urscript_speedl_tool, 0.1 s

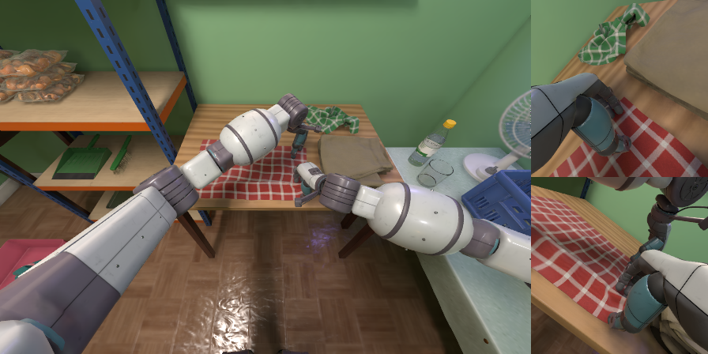R 135 587 416, -4 98 20, -16 -21 96, 49, tips 21 24 153, 30 93 155, 6 93 155. L 138 589 616, -7 99 -15, -42 -16 -89, 48, tips 21 -24 153, 29 -92 154, 6 -92 154. Base. Head 0 52. Camera 1385, 0 78 62, 100 0 0

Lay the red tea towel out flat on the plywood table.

speedl(in_tool([0.000, 0.000, 0.000, 0.00, 0.00, 0.00]), a=5) # right
rq_move(149) # right
set_thumb([0.000, 0.000, 0.000]) # right
set_index([0.000, 0.000, 0.000]) # right
set_middle([0.000, 0.000, 0.000]) # right
speedl(in_tool([-0.007, -0.018, -0.010, 0.00, 0.00, 0.00]), a=5) # left
rq_move(150) # left
set_thumb([0.000, 0.000, 0.000]) # left
set_index([0.000, 0.000, 0.000]) # left
set_middle([0.000, 0.000, 0.000]) # left
set_base([0.000, 0.000, 0.00])
set_head([0.00, 0.00])
